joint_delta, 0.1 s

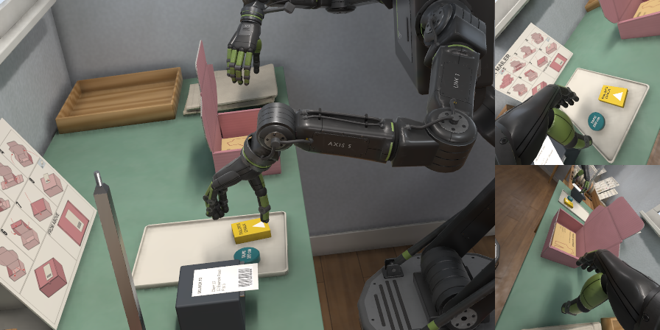R joints 55 60 -45 103 96 -70 -38, 476 -236 915, 11 3 -99, 34 94 7, 83, tips 15 -2 125, 21 96 126, 4 95 125, -13 96 122, -27 96 106. L joints 39 68 -23 83 87 -72 -29, 504 454 896, 1 2 -100, -86 51 0, 76, tips 14 -2 124, 21 -92 125, 4 -92 125, -12 -93 121, -28 -94 107. Torso joints 353. Base. Camera 416 1632 1598, 5 -89 -46, -99 1 -14

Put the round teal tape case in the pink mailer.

Rt500500500i500500500m500499500r500500500l500500500 L498499500499499503499501t500500500i500500500m500500500r500500500l500500501 B500500500
